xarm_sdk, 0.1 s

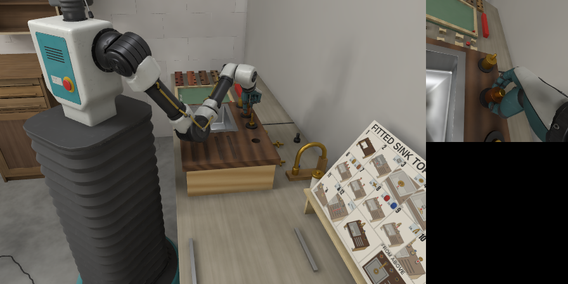R 541 -317 186, -1 1 -100, 99 15 -1, 28, tips 14 25 124, 24 69 125, 6 68 125, -10 40 61, -21 39 56. Base. Camera -581 -839 786, 72 45 -54, 53 -85 1
arm.set_servo_cartesian([541.0, -316.9, 185.5, -179.3, -0.8, 98.5])
arm.set_gripper_position(248)
arm.move_thumb(14.0, 25.3, 123.9)
arm.move_index(23.8, 68.9, 125.5)
arm.move_middle(6.4, 67.6, 124.7)
arm.move_ring(-9.6, 40.1, 61.3)
arm.move_little(-21.0, 39.4, 55.6)
base.move(0.0, 0.0, 0.0)

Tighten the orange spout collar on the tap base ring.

arm.set_servo_cartesian([541.6, -315.9, 185.8, -179.2, -0.3, 71.3])
arm.set_gripper_position(115)
arm.move_thumb(17.5, 44.5, 118.5)
arm.move_index(22.2, 58.8, 123.2)
arm.move_middle(6.1, 59.2, 121.5)
arm.move_ring(-9.6, 40.1, 59.3)
arm.move_little(-20.9, 39.4, 53.9)
base.move(0.1, 0.1, 0.0)
